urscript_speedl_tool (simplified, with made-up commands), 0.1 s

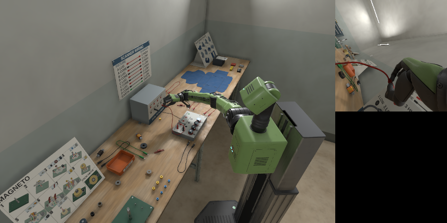R -46 901 1250, -86 42 -29, -21 -81 -54, 1, tips 19 34 107, 20 56 108, 6 45 63, -10 43 55. Base. Camera 1059, -1 61 79, 100 1 0

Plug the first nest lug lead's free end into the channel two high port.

speedl(in_tool([-0.033, -0.015, 0.055, 0.49, -0.13, -0.19]), a=5)
rq_move(255)
set_thumb([0.000, 0.019, -0.010])
set_index([0.004, -0.015, -0.010])
set_middle([0.000, 0.000, 0.000])
set_ring([0.000, 0.000, 0.000])
set_base([0.000, 0.000, 0.00])
